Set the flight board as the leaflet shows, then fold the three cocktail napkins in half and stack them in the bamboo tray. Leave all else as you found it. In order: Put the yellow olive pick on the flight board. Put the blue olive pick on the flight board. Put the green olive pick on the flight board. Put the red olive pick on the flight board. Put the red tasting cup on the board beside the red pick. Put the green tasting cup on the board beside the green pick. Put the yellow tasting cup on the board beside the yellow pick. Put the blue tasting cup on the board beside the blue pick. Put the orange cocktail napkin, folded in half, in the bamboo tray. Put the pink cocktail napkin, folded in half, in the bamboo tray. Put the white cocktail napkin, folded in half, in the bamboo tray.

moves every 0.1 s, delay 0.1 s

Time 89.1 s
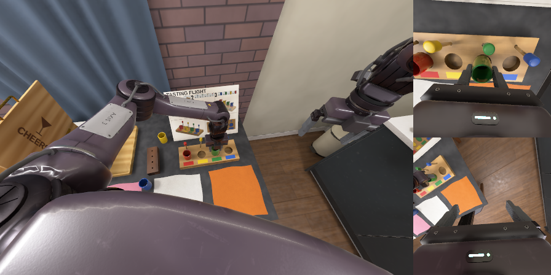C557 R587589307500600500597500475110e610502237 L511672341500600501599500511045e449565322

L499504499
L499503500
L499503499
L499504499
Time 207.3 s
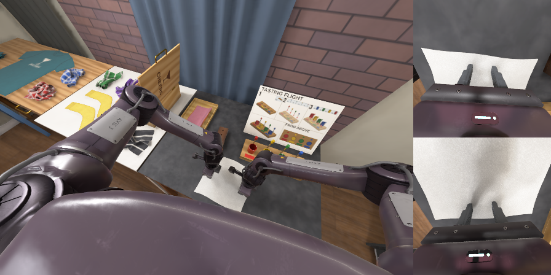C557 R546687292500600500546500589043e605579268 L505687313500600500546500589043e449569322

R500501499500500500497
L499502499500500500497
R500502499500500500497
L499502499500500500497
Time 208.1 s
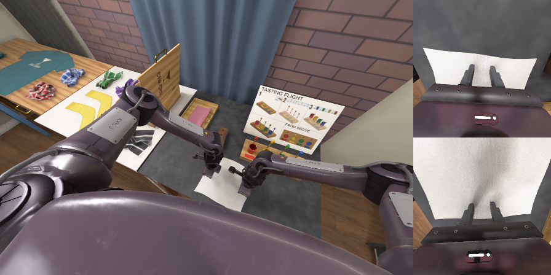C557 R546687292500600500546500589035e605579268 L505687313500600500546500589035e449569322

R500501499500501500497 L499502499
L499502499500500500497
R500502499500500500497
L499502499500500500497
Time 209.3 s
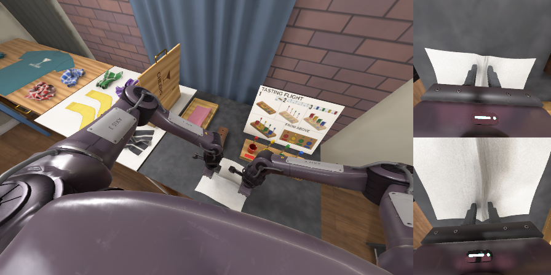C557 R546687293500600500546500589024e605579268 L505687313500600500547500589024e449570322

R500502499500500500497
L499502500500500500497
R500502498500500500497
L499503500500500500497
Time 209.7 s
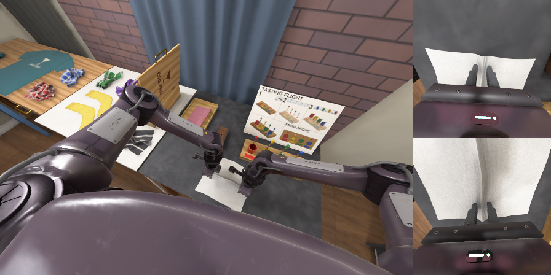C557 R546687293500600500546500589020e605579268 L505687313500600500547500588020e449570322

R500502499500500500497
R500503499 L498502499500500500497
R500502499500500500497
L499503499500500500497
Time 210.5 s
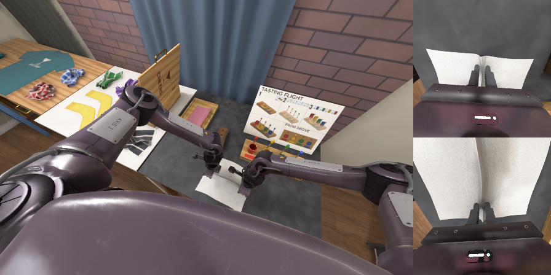C557 R545687292500600500546500589012e604580268 L505687313500600500547500588012e449570322

R500502499500500500497
L499502499500500500497
R500502499500500500497
L498502499500500500497
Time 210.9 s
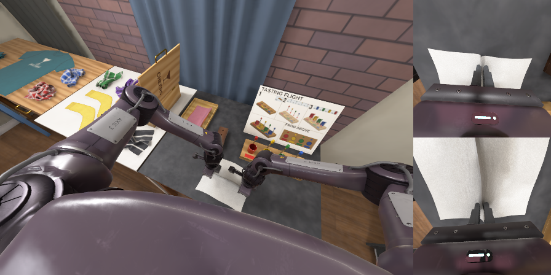C557 R545687292500600500546500589004e605580268 L506687313500600500547500588004e449570322

R500502499500500500497
hold
L498503499
hold
L498503499500500500507
R500501499500500500507
L498502499
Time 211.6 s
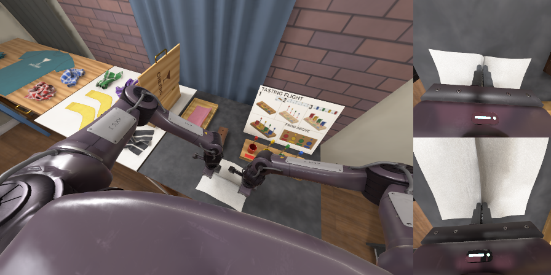C557 R545687292500600500546500589002e605580268 L505687313500600500547500588002e449570322

R500502499
hold
hold
L499503499
hold
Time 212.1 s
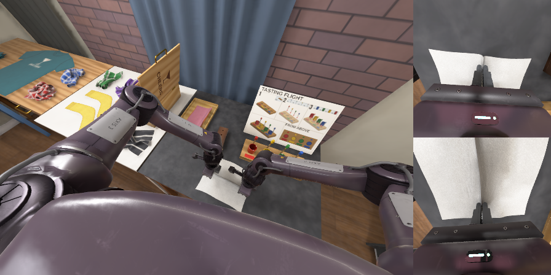C557 R545687292500600500546500589002e605580268 L505687313500600500547500588002e449570322

hold
hold
L498502499
hold
hold
hold
L498503499
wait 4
R500502499500500500504 L499503499500500500504
R500501499 L498502499
R500498499500501499500 L498499499499500500500
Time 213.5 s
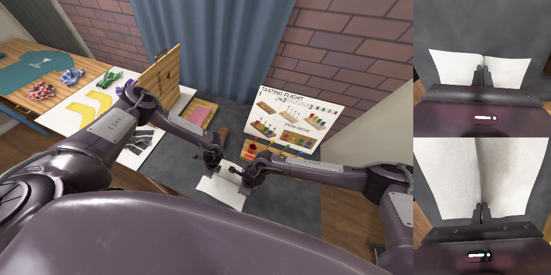C557 R545687292500600500546500589002e605580268 L505687313500600500547500589002e449570322

R500495499 L499496499499500501500
R500489499 L499489500
R500483499 L499484499
R500479499 L499479499
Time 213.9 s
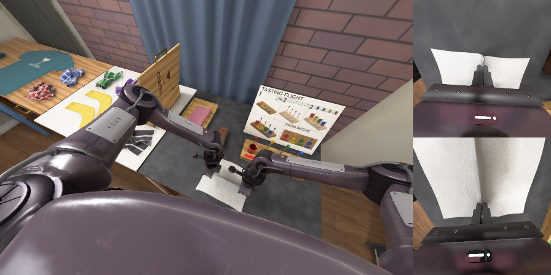C557 R545685292500600500547500588002e605579267 L505685313500600499547501589002e448568322

R499477498 L499477499
R499476499 L499476500
R500476499 L499476499
R500476500 L500475499e496483503
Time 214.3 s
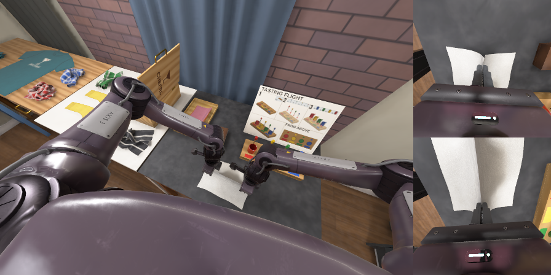C557 R545675292500600500547500588002e607575267 L505676313500600500547501589002e446563323

R500476499 L499476499
R500475499e503486503 L499476499
R499476499e502481506 L499476499
R499476499e501478507 L499476500
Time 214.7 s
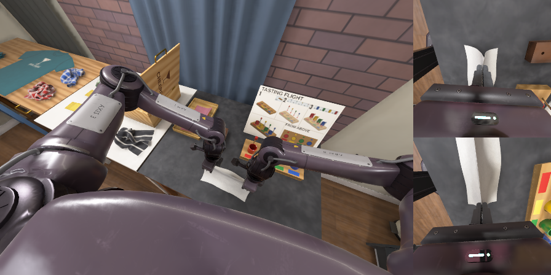C557 R545664292500600500547500588002e609569267 L505665313500600499547501589002e443556324

R499476499e500474508 L499476499
R499476499e500474507 L500476499
R499476499e501474505 L500476499
R500479499e500475504 L500478499
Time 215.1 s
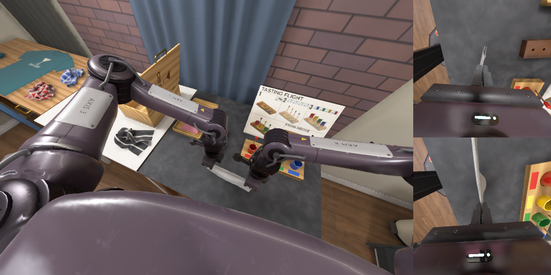C557 R545654292500600500547500588002e610559270 L505654313500600500547501589002e441550324

R499482499e499478504 L500482499
R499487499e498483503 L499487499e499497499
R499491500e498488502 L499492499e498496500
Re498493502 L499496499
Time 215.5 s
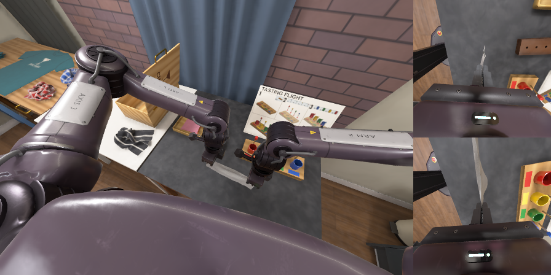C557 R545645292501600500547500588002e609548272 L505646313499600500546501589002e440545324

hold
L500500499
hold
hold
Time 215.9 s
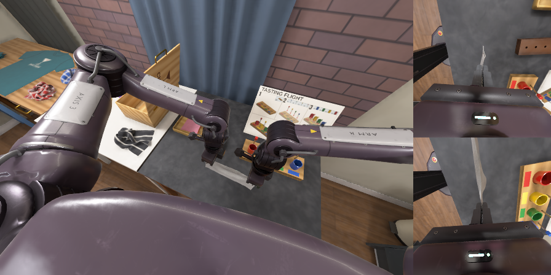C557 R545645292501600500547500588002e609547272 L505646313499600499547501589002e440545324

R499499499501500500500
hold
B503501504
B509502514
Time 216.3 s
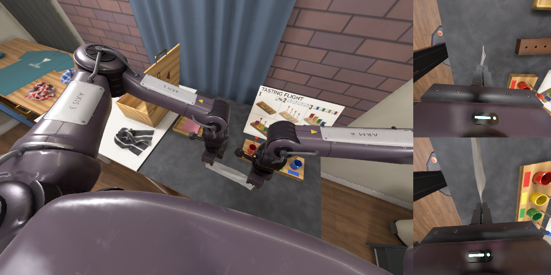C557 R545645292500600500547499588002e609547272 L505645313499600499547501589002e440545324

B518504528
R499500502 B527507542
B535509552
B540510559
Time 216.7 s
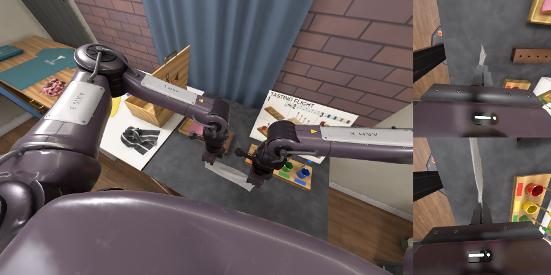C556 R545645293500600501547499588002e608547274 L505645314499600500547500588002e439545326

B542511564
B542512565
B540512563
B537510558
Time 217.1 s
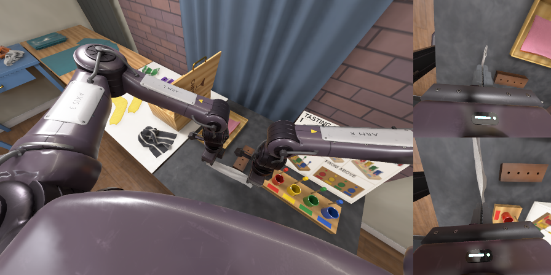C557 R545645292500600500547500588002e608547271 L505646313499600499546501589002e439545323

B532508549
B525506538
B516504525
B507502511
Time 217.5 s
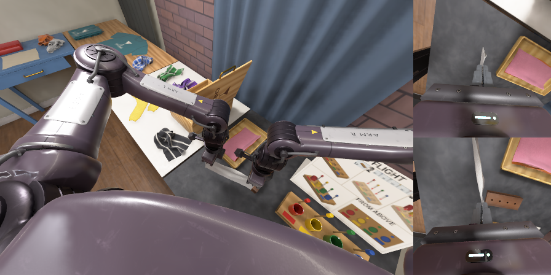C557 R545645291501600500547500588002e609547270 L505646312500600499547501588002e440545323

hold
hold
hold
hold
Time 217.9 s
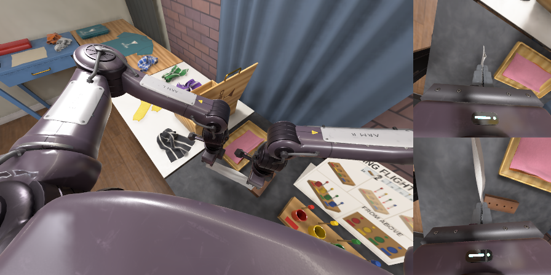C557 R545645292500600501547499588002e609547272 L505645313500600500547500588002e440545324

hold
hold
hold
hold
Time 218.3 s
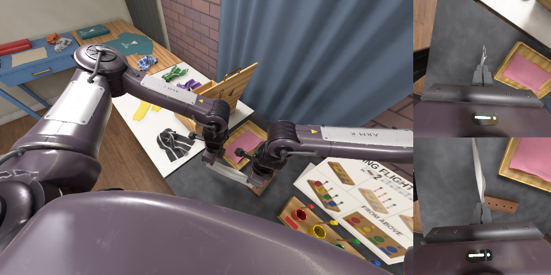C557 R545645292500600500547500588002e609547271 L505646313499600499547501589002e440545324

hold
hold
hold
hold
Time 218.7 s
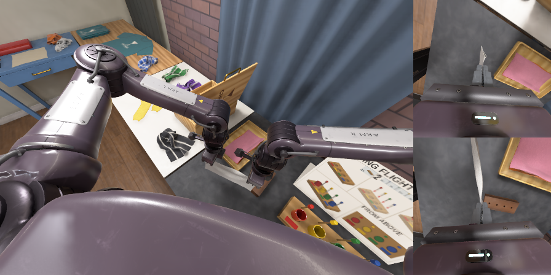C557 R545645292500600501547499588002e609547272 L505645313499600500547501588002e440545324

R500500502500498500500 L500499500500498499500
R502499506500496500500 L501498500501496499500
R504498510500494500500 L501498502501495499500
R506498514501493500500 L501499504501493499500
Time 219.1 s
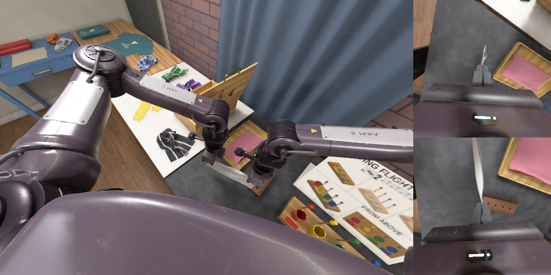C557 R546645294500600500544500590002e609547271 L506645313500600500544500590002e440545324

R507499519501491500500 L502499506501491499500
R508499523501490499500 L503498507501490498500
R509498524502489499500 L503498508501489498500
R508498524502489500500 L503499508501489499500
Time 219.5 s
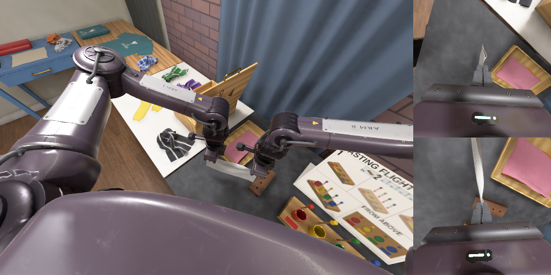C557 R549645302501600501532499595002e609546272 L507645316502600501532498595002e438546324

R508498524502489500500 L504499507501489499500
R508498524502489499500e495494505 L505498507502489498500
R508499524502490499500e494494506 L505498508502490498500
R507499525503490500500 L505499509502490499500
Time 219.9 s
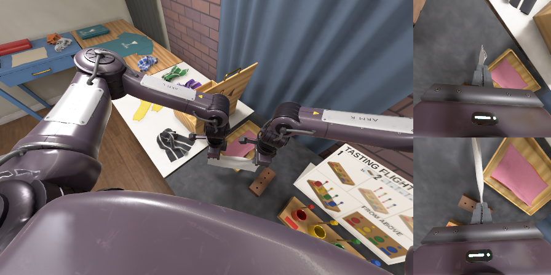C557 R553644313501600504515496599002e608544273 L509644320504600504515496599002e438547324

R506499525503489500500 L505499509502489499500
R507499525502489500500 L506499508502489499500
R507499526502490500500 L507499509502490498500
R506499526503490500500 L507500509503490498500
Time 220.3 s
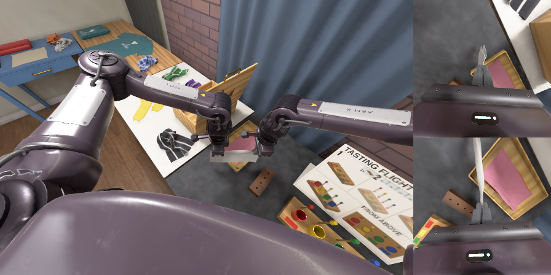C557 R557645325500600507499493600002e606543274 L512645324505600507499493600002e440548324

R505499526503490500500 L507499510503490499500
R506499526502490500500 L508499510502490499500
R506499527502489500500e489498509 L510499511502489499500
R507499529503488500500e487498510 L511500511503488499500e516499501
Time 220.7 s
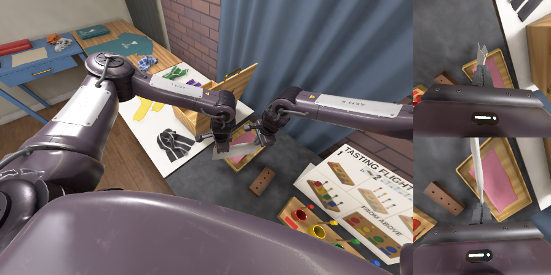C557 R560645337498599510483490598002e603543277 L515645329505599511483490598002e443549324

R508499532503487501500e486500511 L512500512504487500500e519501501
R508499533503487501500 L514499514504487500500e521502500
R508500533504487501500 L516500514503487500500
R507500533504487501500 L516500515503488500500
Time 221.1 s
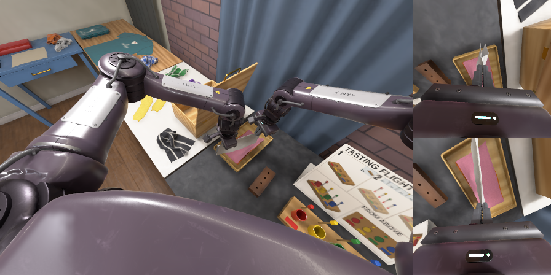C557 R563644351495599513465486592002e597542281 L521644335503598517464485592002e451549324

R507500532503488501500 L516500515504488500500
R506500530503489501500 L514501514504488500500
R503501528504489501500 L512501514504489500500
R502501526504490501500 L511501514504491500500
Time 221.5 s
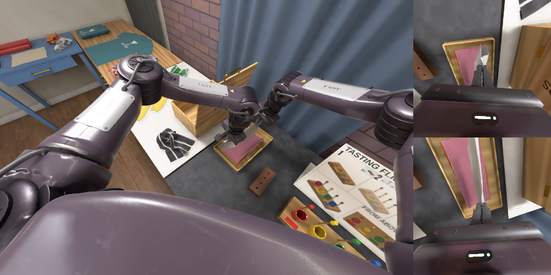C557 R567645366490598516448481583002e589545286 L528645342499598522448481583002e460551322

R500500523503493501500 L507501513504493501500
R498502518503495501500 L503502512503495501500
R495504514504497501500 L498504510503497501500
R493507510504499501500 L494507509504499501500
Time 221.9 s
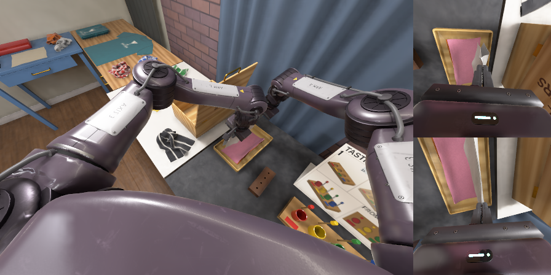C557 R567646377486597519439476575002e580550291 L532646348495596527439476575002e468552320

R493512507503500501500 L493513507
R494517504502500500500 L494517505502500500500
R495515502502500500500 L495515504503500500500
R496510501502500500500 L496511501
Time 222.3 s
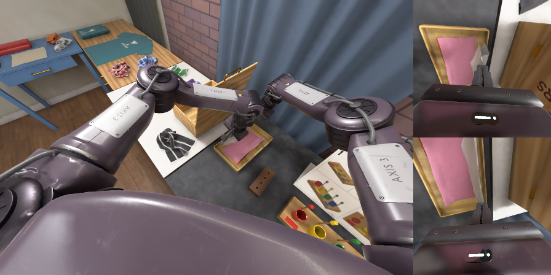C557 R565651381484596523438472574002e575556292 L530651352494595531438472574002e468555320

L498504500
hold
L499499498
hold
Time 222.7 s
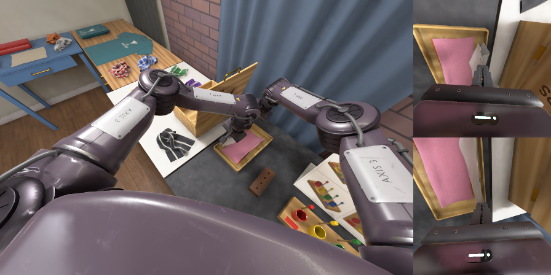C557 R564654382484596525438471573002e573559292 L530654353494594532438471573002e468557320

hold
hold
R499499496
R499499495
